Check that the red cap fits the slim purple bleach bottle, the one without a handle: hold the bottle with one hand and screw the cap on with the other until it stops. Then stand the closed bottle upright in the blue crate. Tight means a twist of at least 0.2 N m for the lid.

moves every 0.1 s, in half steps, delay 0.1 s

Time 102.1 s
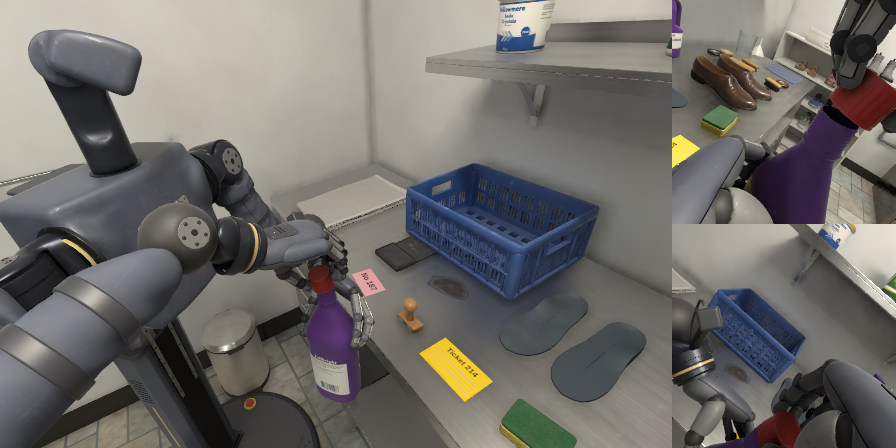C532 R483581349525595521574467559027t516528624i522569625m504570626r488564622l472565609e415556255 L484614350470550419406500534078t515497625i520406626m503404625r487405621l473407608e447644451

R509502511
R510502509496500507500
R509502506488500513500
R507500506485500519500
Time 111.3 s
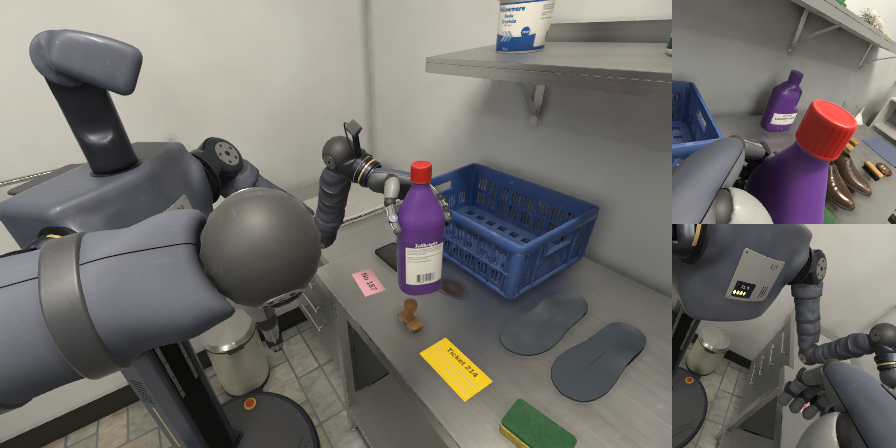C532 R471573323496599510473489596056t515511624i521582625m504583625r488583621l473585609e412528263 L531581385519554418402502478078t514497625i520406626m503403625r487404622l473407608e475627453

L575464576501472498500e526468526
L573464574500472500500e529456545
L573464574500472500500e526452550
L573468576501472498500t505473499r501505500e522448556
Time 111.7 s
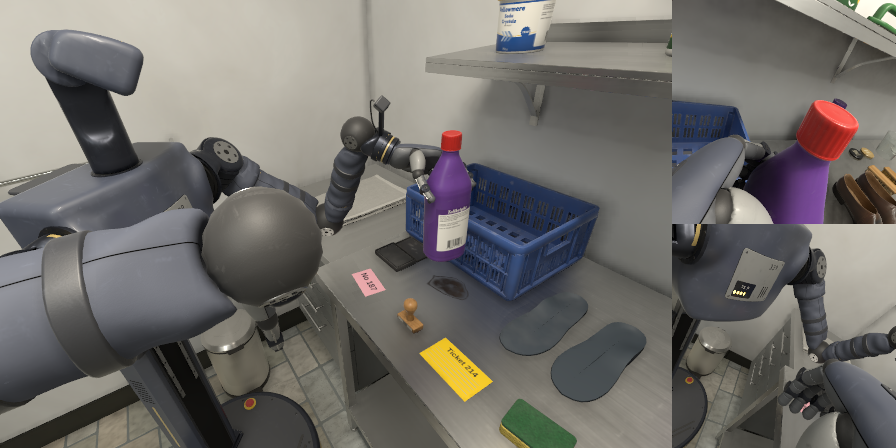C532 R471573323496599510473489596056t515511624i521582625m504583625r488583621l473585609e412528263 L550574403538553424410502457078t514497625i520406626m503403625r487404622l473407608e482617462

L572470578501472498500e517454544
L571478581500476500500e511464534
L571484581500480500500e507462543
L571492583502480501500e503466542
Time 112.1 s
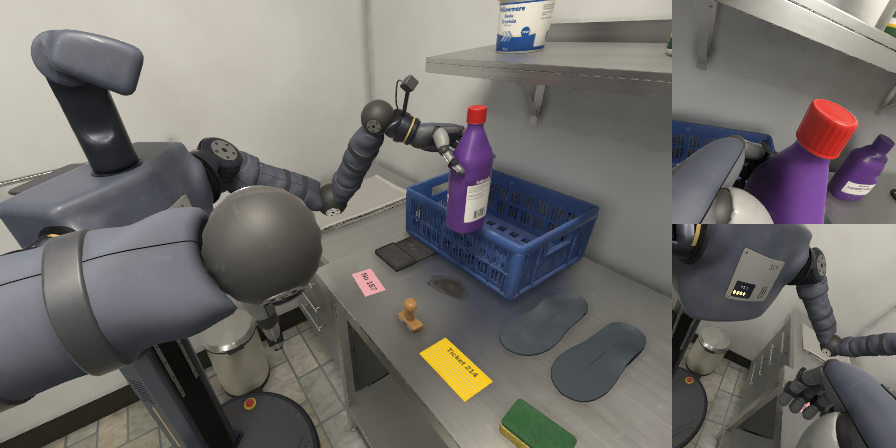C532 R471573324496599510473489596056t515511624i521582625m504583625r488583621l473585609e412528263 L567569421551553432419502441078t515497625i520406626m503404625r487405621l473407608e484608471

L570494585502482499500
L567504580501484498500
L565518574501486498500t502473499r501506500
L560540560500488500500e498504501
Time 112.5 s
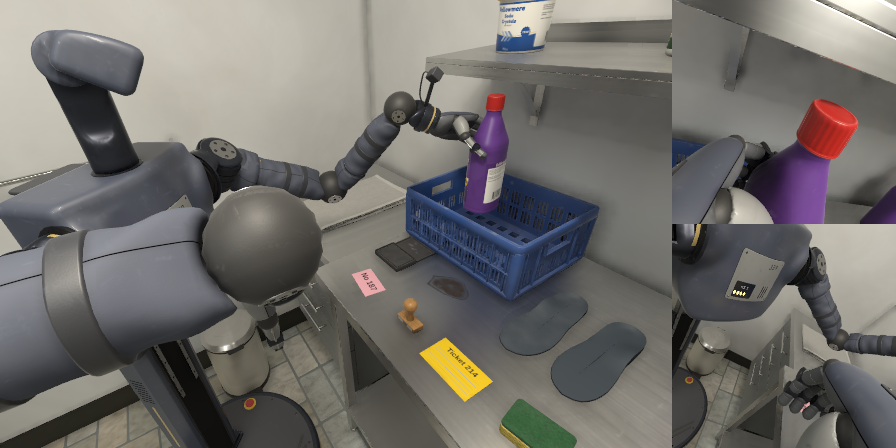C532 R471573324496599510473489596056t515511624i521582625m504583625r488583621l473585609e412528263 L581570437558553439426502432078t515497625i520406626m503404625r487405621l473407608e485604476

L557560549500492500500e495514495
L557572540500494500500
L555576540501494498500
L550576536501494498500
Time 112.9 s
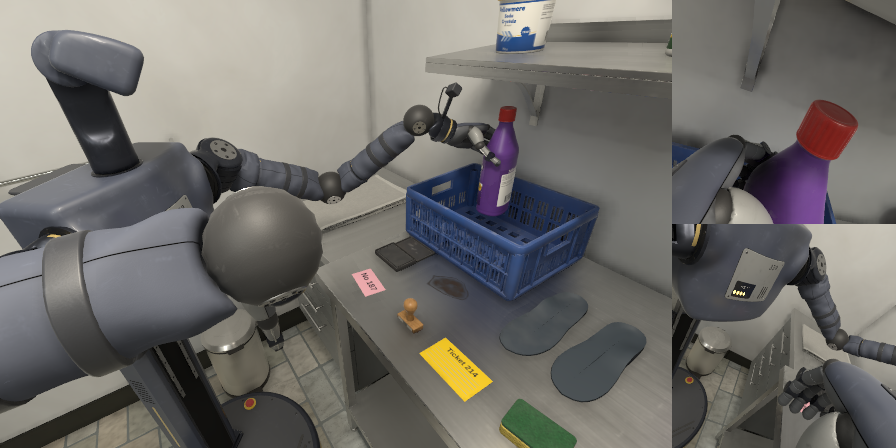C532 R471573324496599510473489596056t515511624i521582625m504583625r488583621l473585609e412528263 L596584450562553443431502427077t514497625i521406626m503404625r487405621l473407608e484606476

L543576532
L531570523500496500500
L519568513e496518484
L510560503
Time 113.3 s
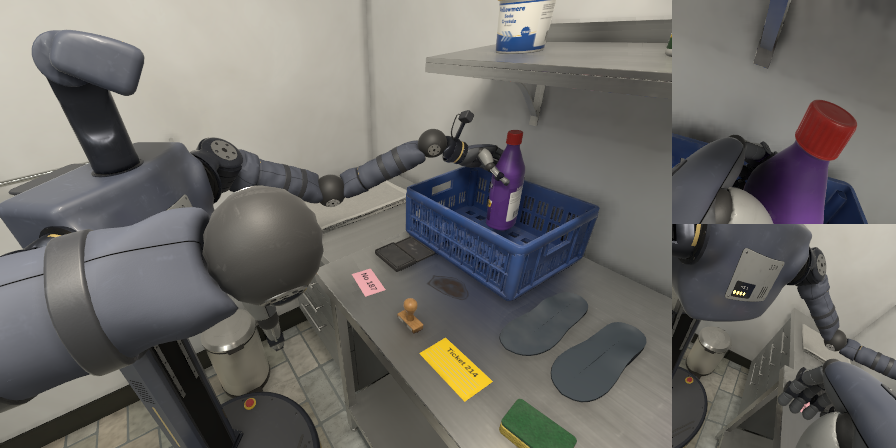C532 R472573324496599510473489596056t515511624i521582625m504583625r488583621l473585609e412528263 L605599457564553444433502426077t514497625i521406626m503404625r487405621l473407608e483607475

L504554499
L500538500
L498528501
L496516501
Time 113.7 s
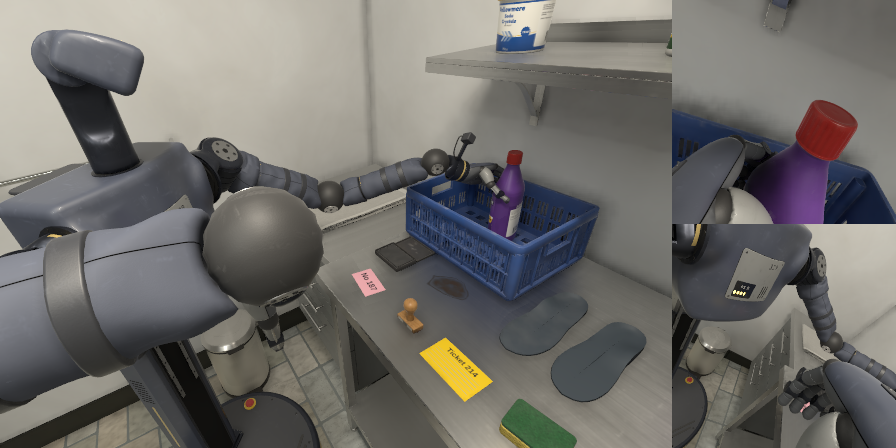C532 R472573324496599510473489596056t515511624i521582625m504583625r488583621l473585609e412528263 L607613458564553445434502425077t514497625i521406626m503404625r487405621l473407608e482611472

L496510499
hold
L496496499
hold
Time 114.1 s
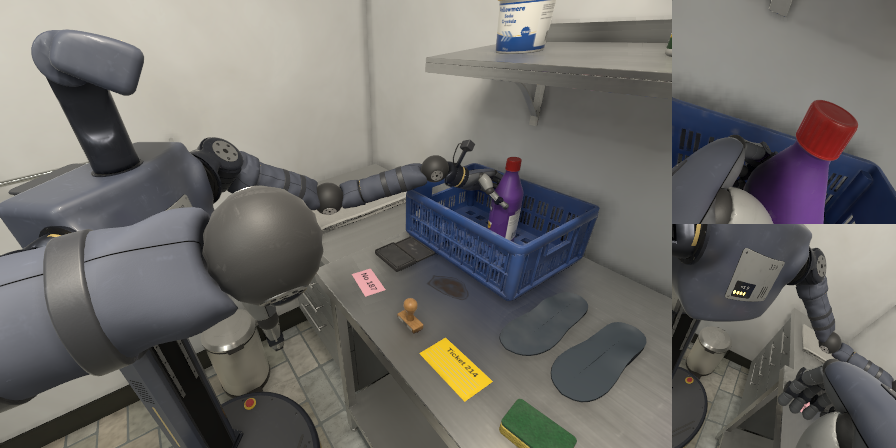C532 R471573324496599510473489596056t515511624i521582625m504583625r488583621l473585609e412528263 L607616458564553445434502425077t514497625i521406626m503404625r487405621l473407608e481612472

hold
hold
hold
L494490498
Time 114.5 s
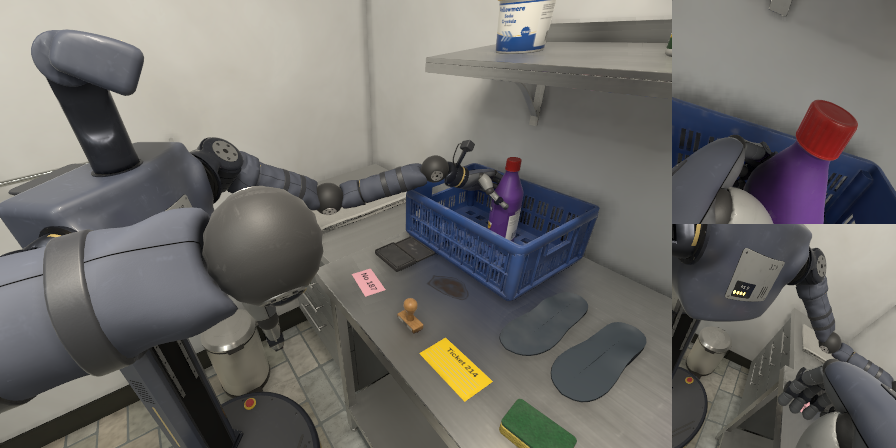C532 R471573324496599510473489596056t515511624i521582625m504583625r488583621l473585609e412528263 L607616458564553445434502425077t514497625i521406626m503404625r487405621l473407608e481612472

Lt504473499
R494498498 L494490500
hold
hold
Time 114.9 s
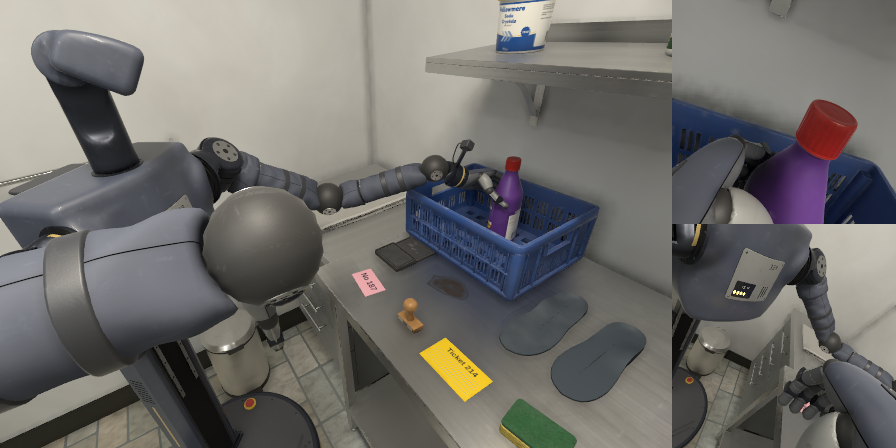C532 R471573324496599510473489596056t515511624i521582625m504583625r488583621l473585609e412528263 L606615458564553445434502425077t515497625i521406626m503404625r487405621l473407608e481612473

L498498499t503476499i500512501r500505501
Lt503478501i500507501m501506500
Lt502495502i500492497m501496498r500501500l500498499
L496492499t503518496i500479491m501487494r501492498l499490495
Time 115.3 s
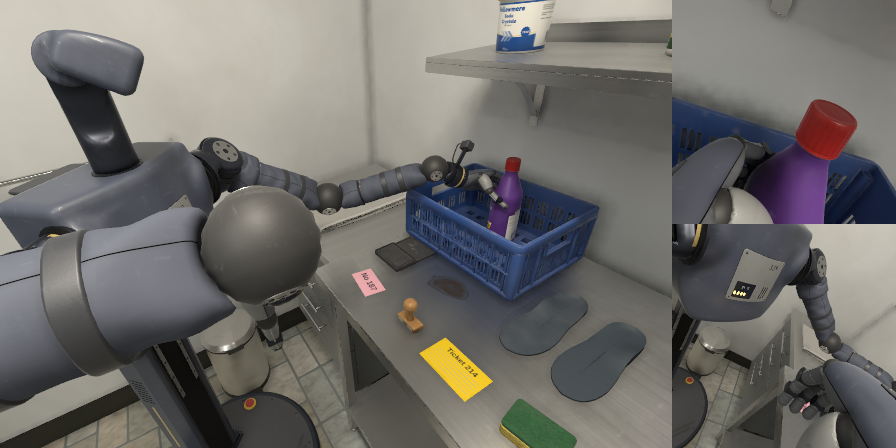C532 R471573324496599510473489596056t515511624i521582625m504583625r488583621l473585609e412528263 L607616458564553445434502425078t515497625i520405625m503403625r486404622l473407608e481612472

R496500499 Lt501534485i501469484m501476489r500474489l498481489
Lt499534483i500477487m500475488r501470486l498475482
Lt499522485m500483491l498479481
Lt499508493i500494495m500491494
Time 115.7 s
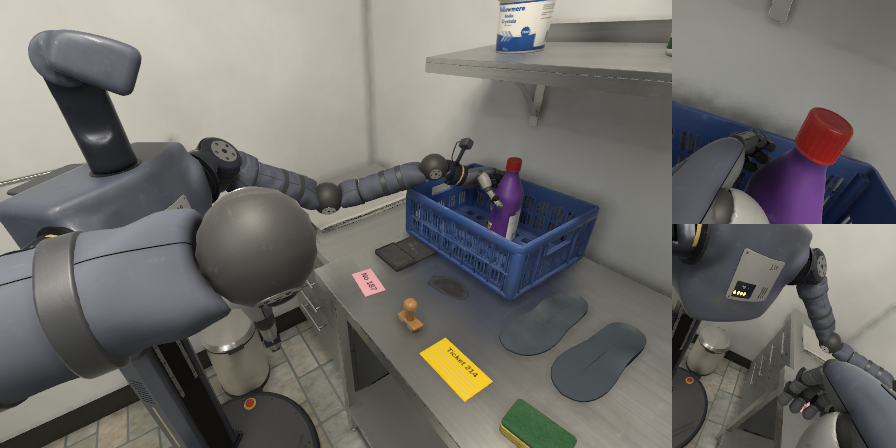C532 R471573323496599510473489596056t515511624i521582625m504583625r488583621l473585609e412528263 L606614458564553445434503425096t516527615i521376612m504380615r487381613l471388597e481612473

Lt499504496m500494496r500495496
Lt499500500i500499500m500498499r500498499l499498498
L493494504
L485484510t500499501m500501501
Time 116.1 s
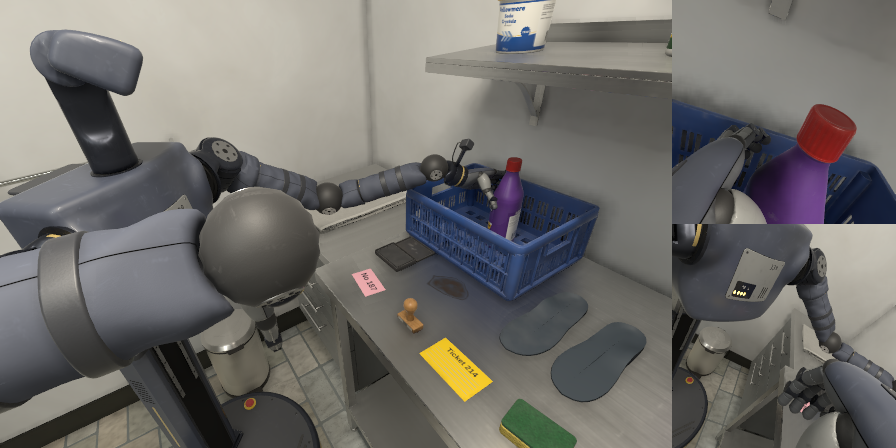C532 R471573323496599510473489596056t515511624i521582625m504583625r488583621l473585609e412528263 L606615458564553445434502425096t515535608i521371608m504371609r487370606l470377586e481612473

L475470524
L464458534
L454446539e474498543
L449438542e473494547
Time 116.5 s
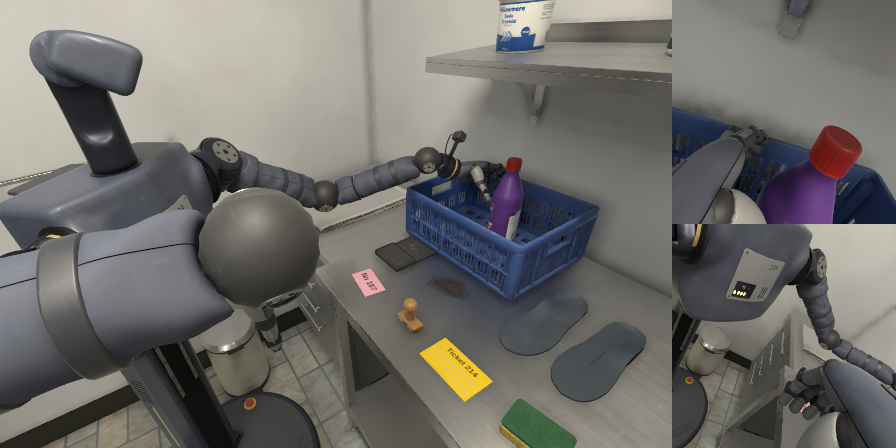C532 R471573323496599510473489596056t515511624i521582625m504583625r488583621l473585609e412528263 L601609462564553445434502425096t515535608i521372609m504371610r487371606l469377585e478612478

L444432545e471486552
L442428544e471480554
L435434542e464482557
L425444540e454486556
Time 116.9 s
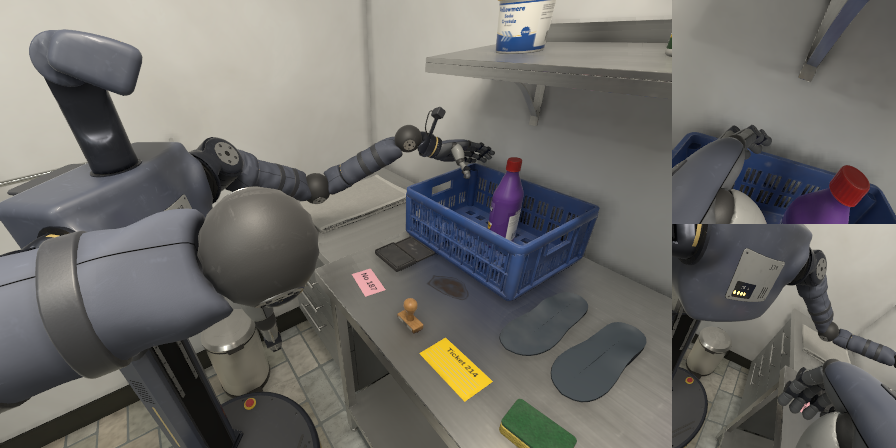C532 R471573323496599510473489596056t515511624i521582625m504583625r488583621l473585609e412528263 L589595471564553445434502425096t515535608i521372609m504371610r487371606l469377585e471610489

L421458532e447492552
L422468527e447496544
L441482517
L466492510
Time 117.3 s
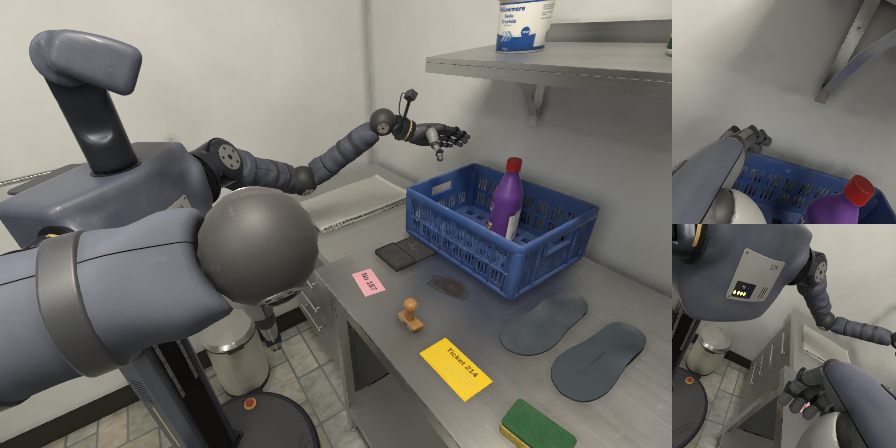C532 R471573323496599510473489596056t515511624i521582625m504583625r488583621l473585609e412528263 L571585479564553445434503425096t515535608i521372609m504371610r487371606l469377585e458608501

L489498503
hold
hold
hold
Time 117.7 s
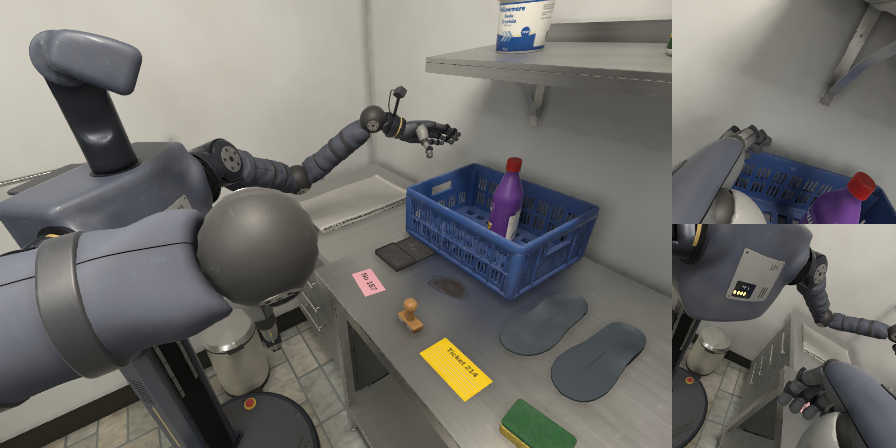C532 R471573323496599510473489596056t515511624i521582625m504583625r488583621l473585609e412528263 L568584479564553445434502425096t515535608i521372609m504371610r487371606l469377585e457608502

hold
hold
L500502500
L502504501
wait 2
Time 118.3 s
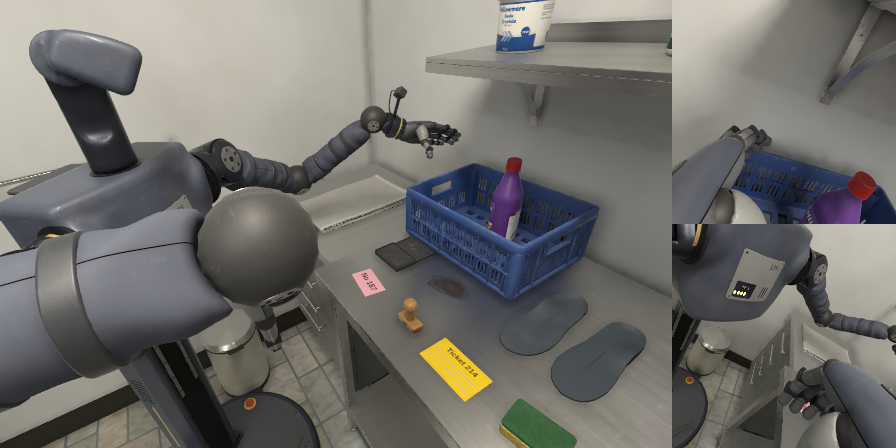C532 R471573323496599510473489596056t515511624i521582625m504583625r488583621l473585609e412528263 L569585479564553445434502425096t515535608i521372609m504371610r487371606l469377585e457608502

hold
hold
hold
hold
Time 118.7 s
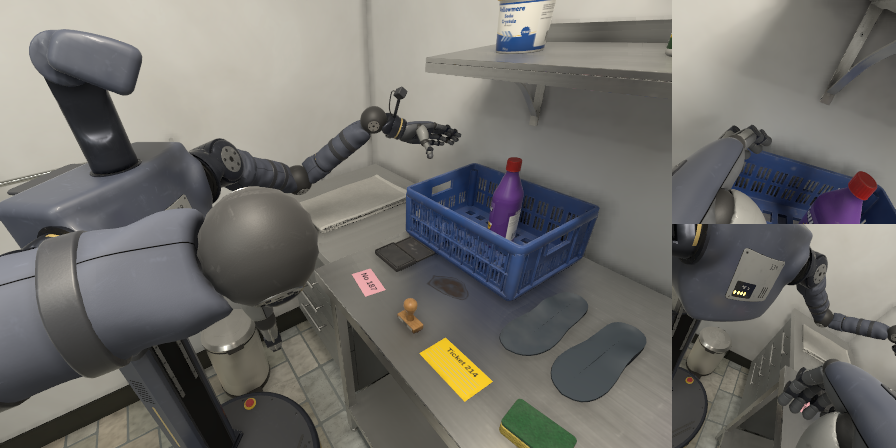C532 R471573323496599510473489596056t515511624i521582625m504583625r488583621l473585609e412528263 L568585479564553445434502425096t515535608i521372609m504371610r487371606l469377585e457608502

hold
hold
hold
hold
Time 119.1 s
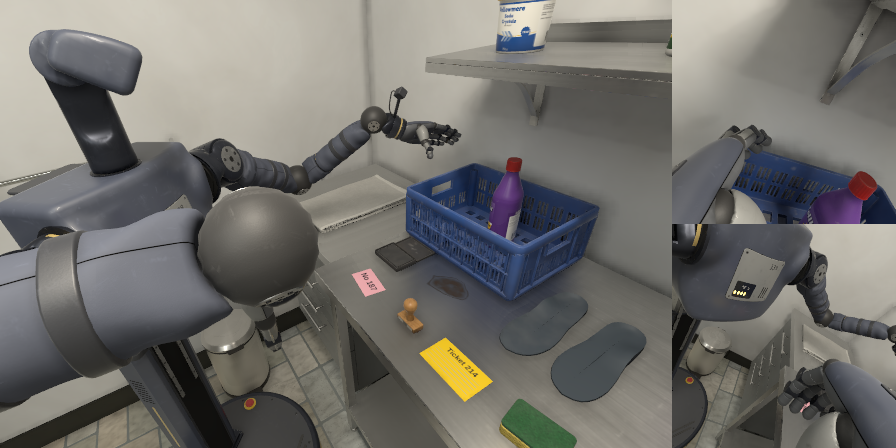C532 R471573323496599510473489596056t515511624i521582625m504583625r488583621l473585609e412528263 L569585479564553445434502425096t515535608i521372609m504371610r487371606l469377585e457608502

hold
hold
hold
hold
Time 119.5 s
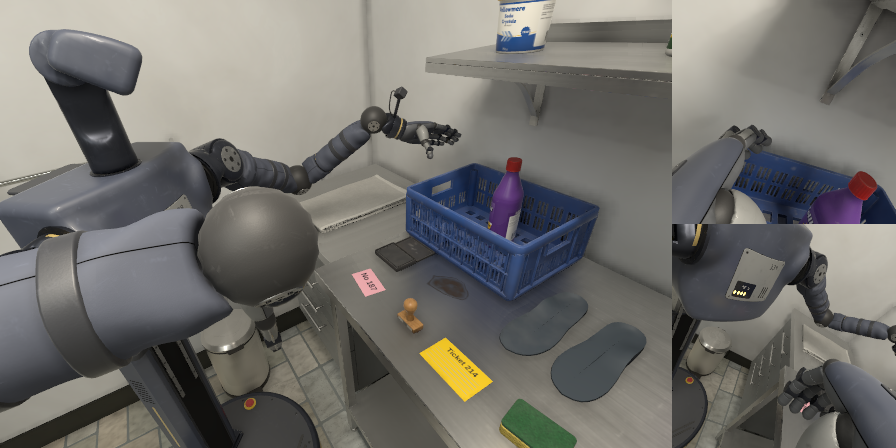C532 R471573323496599510473489596056t515511624i521582625m504583625r488583621l473585609e412528263 L569585479564553445434502425096t515535608i521372609m504371610r487371606l469377585e457608502

hold
hold
hold
hold
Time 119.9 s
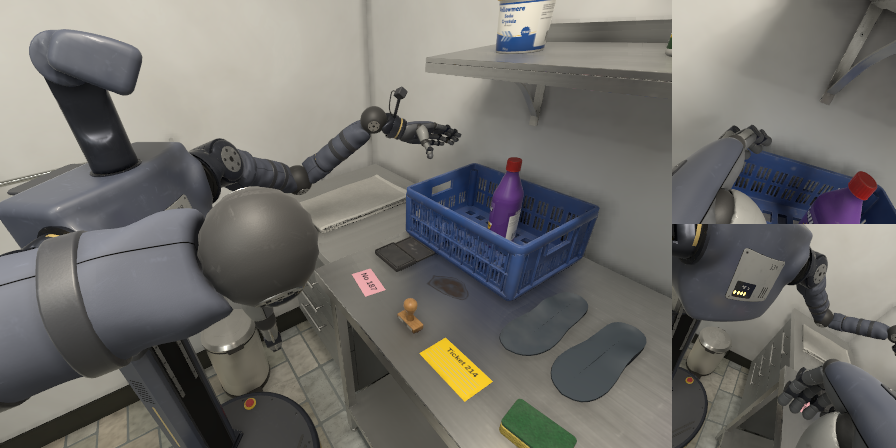C532 R471573323496599510473489596056t515511624i521582625m504583625r488583621l473585609e412528263 L569585479564553445434502425096t515535608i521372609m504371610r487371606l469377585e457608502

done
